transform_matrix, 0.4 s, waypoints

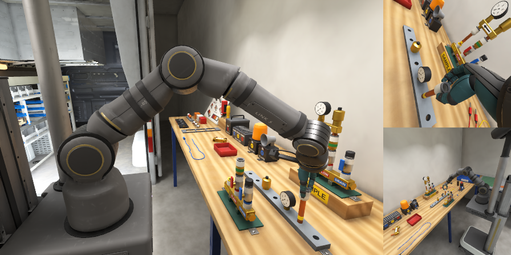R 607 -18 123, 0 0 -100, 81 58 0, 24, tips 12 19 104, 20 57 106, 5 55 106. Base. Camera 195 -430 447, 19 94 -27, 98 -20 -1
matrix: -0.582 0.813 0.001 0.607 0.813 0.582 0.001 -0.018 0.000 0.001 -1.000 0.123; gripper: 0.024; thumb: 0.012 0.019 0.104; index: 0.020 0.057 0.106; middle: 0.005 0.055 0.106
base: 0.000 0.000 0.000

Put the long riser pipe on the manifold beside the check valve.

matrix: -0.584 0.812 0.004 0.607 0.812 0.584 0.002 -0.017 -0.001 0.004 -1.000 0.132; gripper: 0.005; thumb: 0.014 0.038 0.099; index: 0.018 0.047 0.102; middle: 0.005 0.049 0.103
